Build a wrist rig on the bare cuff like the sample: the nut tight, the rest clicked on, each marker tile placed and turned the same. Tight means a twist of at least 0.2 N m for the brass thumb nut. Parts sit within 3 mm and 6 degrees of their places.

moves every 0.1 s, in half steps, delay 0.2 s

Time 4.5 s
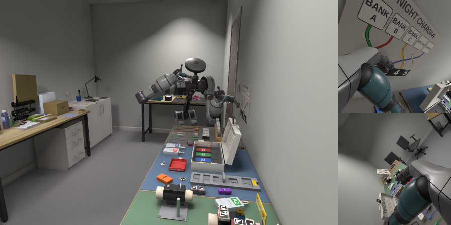C513 R539529724570518431429513431119t521486652i530630654m506630655e428581795 L630585718467540414408504538119t521514652i530370654m506370654e616661840

R500454503e500454506 L500454500e472450505
R499452501e500454506 L500450500e469446505
R500452500e501454508 L500452500500500500500e468444506
R500456500e499452510 L499456501e469444510
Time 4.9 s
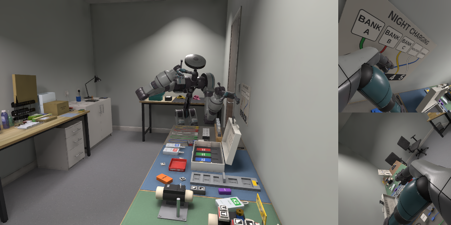C513 R539519724570518431429513431119t521486652i530630654m506630655e428571796 L630575718466539414408504538119t521514652i530370654m506370654e610650840

R500456500e498452511 L499456501e467444511
R500458500e499454513 L501458501e464444511
R500462500e498456514 L500464500e460444515
R500476497e496460520 L500478500e462448522
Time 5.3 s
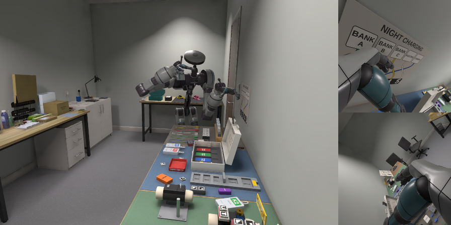C513 R539508724570518431429513431119t521486652i530630654m506630655e428562798 L630565718466539414408504538119t521514652i530370654m506370654e603639842

R501488496501500501500e497472519 L500490500e462458522
R500502494 L501504499503498500500e464474514
R501506496 L501510499e473490503
R500502497
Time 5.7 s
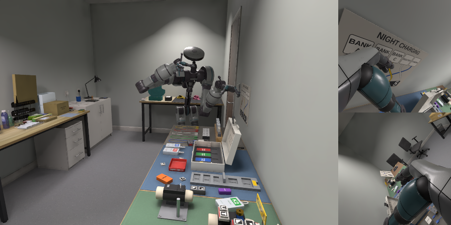C513 R539507724570518431429513431119t521486652i530630654m506630655e428556801 L630563718466540415408503538119t521514652i530370654m506370654e596630847

L500496500500500500500
L500492500
hold
hold
